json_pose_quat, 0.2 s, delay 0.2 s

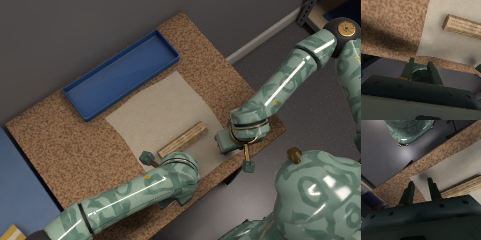R 373 -83 55, 0 0 -100, 29 96 0, 34. L 364 120 81, 1 0 -100, 2 -100 0, 34. Base. Camera 232 274 1138, 24 -25 -94, -59 -81 6
{"right": {"position": [0.373, -0.083, 0.055], "rotation": [0.002, 0.146, 0.989, 0.000], "gripper": 0.034}, "left": {"position": [0.364, 0.120, 0.081], "rotation": [0.001, -1.000, -0.008, -0.004], "gripper": 0.034}, "base": [0.000, 0.000, 0.000]}

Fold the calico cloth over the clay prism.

{"right": {"position": [0.357, -0.096, 0.025], "rotation": [-0.001, 0.004, 1.000, -0.001]}, "left": {"position": [0.355, 0.109, 0.030], "rotation": [0.000, -1.000, -0.012, -0.003]}}
